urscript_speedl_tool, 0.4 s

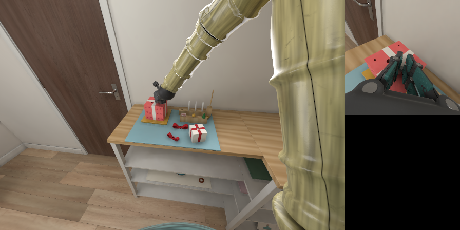R -101 369 712, -32 56 77, 92 -1 39, 11. Camera 543, 0 58 81, 100 0 0

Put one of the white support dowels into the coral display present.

speedl(in_tool([-0.002, 0.001, 0.002, 0.01, -0.02, 0.01]), a=5)
rq_move(186)
